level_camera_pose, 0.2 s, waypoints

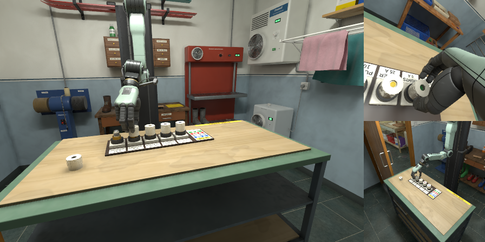R -206 207 672, -1 100 0, -9 0 -100, 47, tips 19 23 149, 31 89 150, 8 89 150, -13 48 79. Base. Camera 300, 0 27 96, 100 2 0
R449552418499600500491500400047t500500500i500500500m500500500r500500500 B500500500

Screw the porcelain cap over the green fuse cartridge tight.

R449552418500600500514500401048
